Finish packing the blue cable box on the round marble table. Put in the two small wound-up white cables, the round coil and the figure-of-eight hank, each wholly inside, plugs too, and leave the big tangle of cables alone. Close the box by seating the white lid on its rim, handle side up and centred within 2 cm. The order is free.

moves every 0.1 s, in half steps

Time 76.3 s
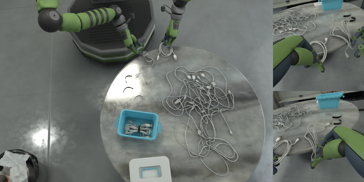C569 R497826443561579494490500401015t517518647i515564644m506533582e397735427 L530828454463593493482500598000t516467646i515447644m506466582e581689478

Li500505500
Li500506499
Lt499495499i500507499
Lt499499500i500505499
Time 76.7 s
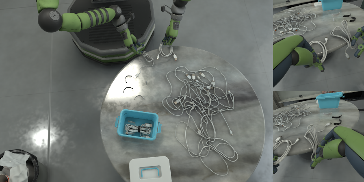C569 R497827443561579494490500401015t517518647i515564643m506533582e397735427 L530828454463593493482500598000t516465646i514450645m506466582e581689478

Lt500490499i502511495m500501498
Ri499502501 Lt501477497i504522489m500500496
Lt502464493i506531482
Li505529483m500500496
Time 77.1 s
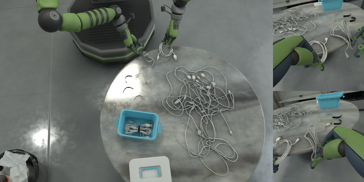C569 R497826443561579494490500400015t517518647i515564644m506533581e397735427 L530828454463593493482500598000t516462646i515453643m506466580e581689478

Lm500500496
hold
Lm500500496
hold
